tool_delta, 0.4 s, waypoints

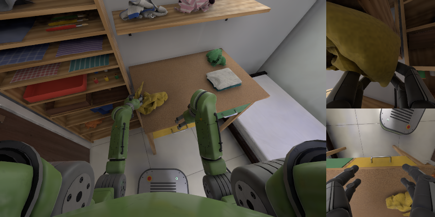R 140 608 291, -4 99 14, -96 0 -29, 100, tips 18 -58 147, 18 58 147, -18 57 147, -18 -58 147. L -175 653 501, 14 51 85, -99 0 16, 2, tips 19 10 145, 18 -8 145, -18 -8 147, -18 10 148. Base. Head 0 57. Camera 1523, 0 85 53, 100 0 0

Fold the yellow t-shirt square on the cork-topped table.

R503501498500500500501t500501500i500500500m500500500r500500500 L505500485502496501498t500476487i500533480m500534476r500464475 B500500500
